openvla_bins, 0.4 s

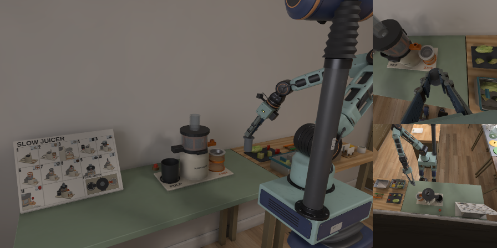R 320 40 1275, -39 71 59, 68 -20 70, 25. Base. Camera 1401, 1 -96 -29

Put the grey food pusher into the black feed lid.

76 77 118 128 131 129 29 128 128 128
